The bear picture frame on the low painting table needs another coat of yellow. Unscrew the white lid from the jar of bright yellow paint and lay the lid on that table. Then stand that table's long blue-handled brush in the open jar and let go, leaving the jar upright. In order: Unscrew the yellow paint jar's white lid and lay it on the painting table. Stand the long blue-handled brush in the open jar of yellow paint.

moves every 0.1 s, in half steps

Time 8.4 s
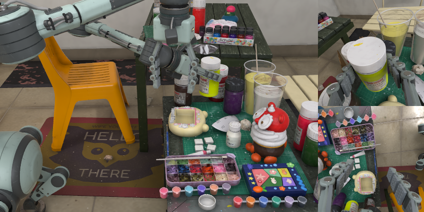C530 R507597447500600500405500533073e436551402 L538622512574549547553500415061e434589546

L464498478e496498511
L449500469
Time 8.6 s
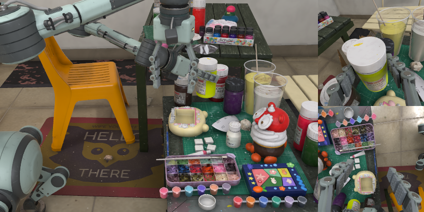C530 R507597447500600500405500533073e436551402 L534622510574549546553500415061e434589547

L436498460500502500500
R500502503 L425500453
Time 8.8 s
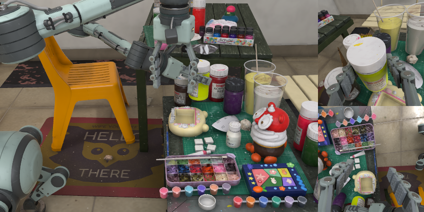C530 R507597447500600500405500533073e436551402 L527621506575548546552500415061e433590548

R500500513 L420500449
R500502526 L418500448500500500500e500510490
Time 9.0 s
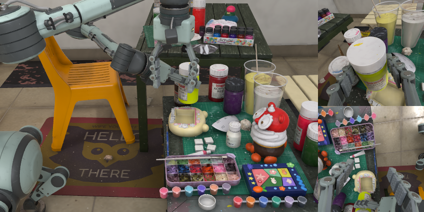C530 R507598448500600500406500533073e437551403 L518621500575548545552500414061e433592548

R502502550 L418500448e501508486
R503504570 L421500451500502500500e502510480
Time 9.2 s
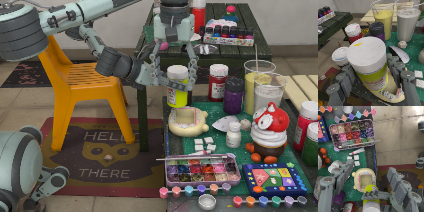C530 R507598453500600500406500533073e437551407 L509621494575548545551499414061e433593547

R497506585 L429502455e501512479
R491506590 L441500463e502508477
